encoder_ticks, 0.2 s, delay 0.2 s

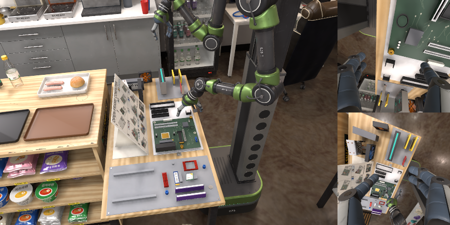R joints 27 -2 142 32 -109 148, 392 -316 405, 0 0 -100, -91 -41 0, 65, tips 0 -42 145, 12 40 146, -12 40 146. L joints -48 -24 101 -29 -48 -104, 282 11 77, -4 -29 -96, 99 13 -8, 121, tips 0 70 146, 12 -68 147, -12 -69 147. Torso joints 828. Base. Camera 487 1142 1068, -6 -75 -65, -99 11 -4
2352,2029,3661,2410,808,3735,65,0,-42,145,12,40,146,-12,40,146,1502,1778,3199,1720,1497,864,121,0,70,146,12,-68,147,-12,-69,147,828,0,0,2048

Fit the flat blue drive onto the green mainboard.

2352,2029,3661,2410,808,3735,65,0,-42,145,12,41,147,-12,41,147,1648,1739,3248,1774,1499,1121,126,0,75,145,12,-74,146,-12,-74,146,828,0,0,2048
